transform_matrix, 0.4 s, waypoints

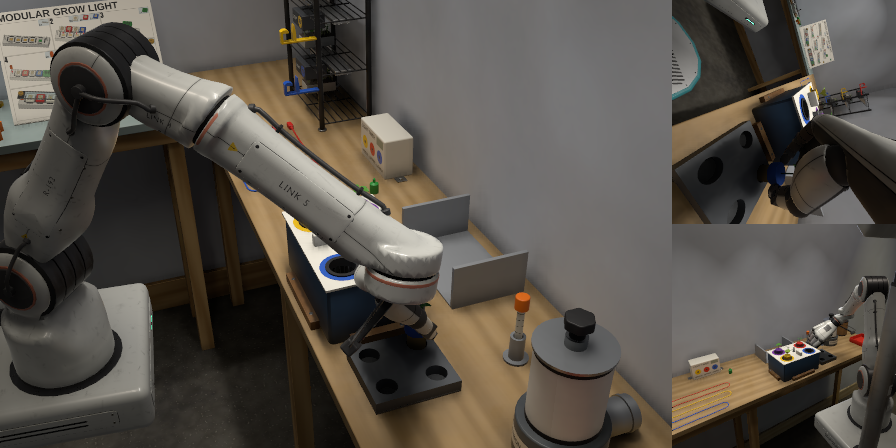R 598 -114 71, 51 17 -84, -30 95 1, 21, tips 21 38 177, 22 98 178, 9 62 105, -14 57 94, -31 56 84. Base. Camera 303 -970 800, 17 83 -52, 97 -22 -3
matrix: -0.805 -0.298 0.513 0.598 -0.245 0.955 0.170 -0.114 -0.541 0.011 -0.841 0.071; gripper: 0.021; thumb: 0.021 0.038 0.177; index: 0.022 0.098 0.178; middle: 0.009 0.062 0.105; ring: -0.014 0.057 0.094; little: -0.031 0.056 0.084
base: 0.000 0.000 0.000

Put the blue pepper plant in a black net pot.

matrix: -0.808 -0.296 0.509 0.598 -0.247 0.955 0.164 -0.115 -0.535 0.007 -0.845 0.072; gripper: 0.014; thumb: 0.021 0.043 0.175; index: 0.022 0.093 0.177; middle: 0.009 0.062 0.104; ring: -0.014 0.057 0.092; little: -0.030 0.056 0.084
